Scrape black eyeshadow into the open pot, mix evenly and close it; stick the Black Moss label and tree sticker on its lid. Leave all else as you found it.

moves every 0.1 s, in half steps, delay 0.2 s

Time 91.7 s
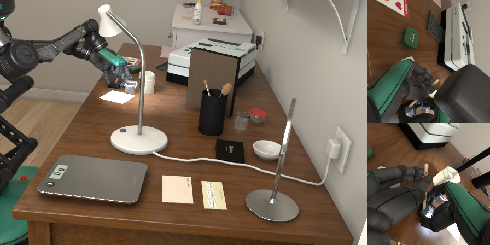C524 R445626624499600495600500492037t515520624i524572625m506572625r490543556l478542551e381589552 L452608638585503447457447427000t515459624i523445625m507448624r489457556l478458551e318602665

hold
hold
hold
hold
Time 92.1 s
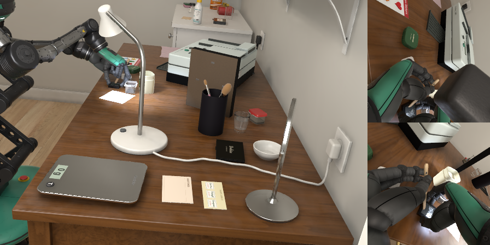C524 R445626624499600495600500492037t515520624i524572625m506572625r490543556l478542551e381589552 L452608638585503447457447427000t515459624i523445625m507448624r489457556l478458551e318602665

hold
hold
hold
hold
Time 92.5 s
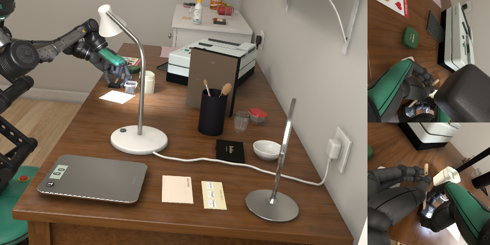C524 R445626624499600495600500492037t515520624i524572625m506572625r490543556l478542551e381589552 L452608638585503447457447427000t515459624i523445625m507448624r489457556l478458551e318602665

hold
Lm499505498
hold
hold
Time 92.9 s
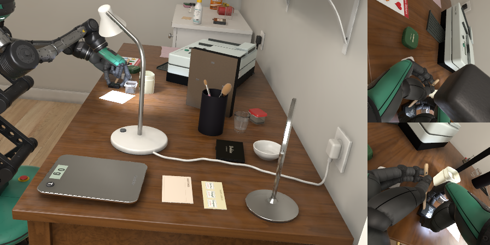C524 R445626624499600495600500492037t515520624i524572625m506572625r490543556l478542551e381589552 L452608638585503447457447427000t515459624i523445625m507448624r489457556l478458551e318602665

hold
hold
hold
hold
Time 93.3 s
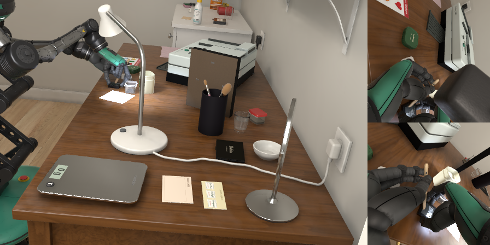C524 R445626624499600495600500492037t515520624i524572625m506572625r490543556l478542551e381589552 L452608638585503447457447427000t515459624i523445625m506448625r489457556l478458551e318602665

hold
hold
hold
hold
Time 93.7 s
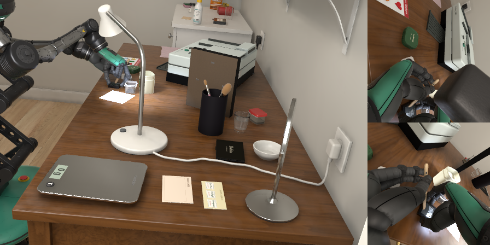C524 R445626624499600495600500492037t515520624i524572625m506572625r490543556l478542551e381589552 L452608638585503447457447427000t515459624i523445625m506448625r489457556l478458551e318602665

hold
hold
hold
hold
